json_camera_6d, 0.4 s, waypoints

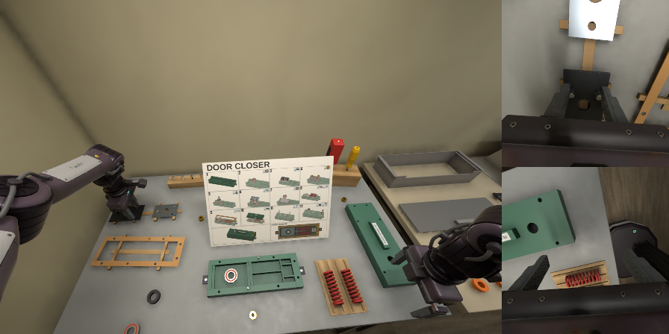R 401 307 516, 0 71 71, -9 70 -71, 110. L -456 168 776, 0 71 70, 8 70 -71, 45. Base. Head -5 44. Camera 694, 0 -71 -70
{"right": {"position": [0.401, 0.307, 0.516], "rotation": [0.996, 0.067, -0.066, -0.094, 0.703, -0.705], "gripper": 0.110}, "left": {"position": [-0.456, 0.168, 0.776], "rotation": [0.996, -0.057, 0.062, 0.084, 0.702, -0.707], "gripper": 0.045}, "base": [0.000, 0.000, 0.000], "head": [-0.083, 0.777]}

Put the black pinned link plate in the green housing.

{"right": {"position": [0.401, 0.307, 0.516], "rotation": [0.996, 0.067, -0.065, -0.094, 0.703, -0.705], "gripper": 0.110}, "left": {"position": [-0.450, 0.119, 0.724], "rotation": [0.996, -0.057, 0.063, 0.085, 0.701, -0.708], "gripper": 0.035}, "base": [0.000, 0.000, 0.000], "head": [-0.083, 0.777]}
